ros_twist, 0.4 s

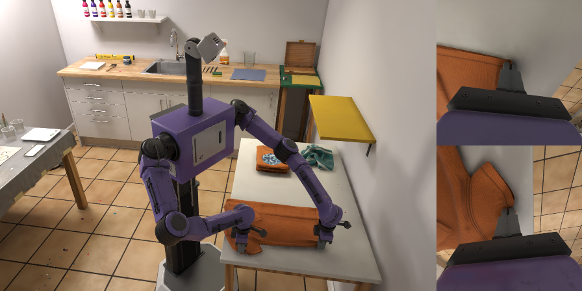R 366 -57 18, 1 0 -100, 55 -83 1, 3. L 612 200 15, -3 5 -100, 55 -83 -5, 3. Base. Camera 876 -767 1094, -57 63 -53, 74 68 0

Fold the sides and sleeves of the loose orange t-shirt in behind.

right_twist: {linear: {x: -0.019, y: 0.027, z: 0.079}, angular: {x: -0.01, y: 0.02, z: 0.00}}
right_gripper: {position: 0.006}
left_twist: {linear: {x: -0.006, y: 0.010, z: 0.033}, angular: {x: -0.02, y: -0.01, z: 0.00}}
left_gripper: {position: 0.006}
cmd_vel: {linear: {x: 0.000, y: 0.000}, angular: {z: 0.000}}
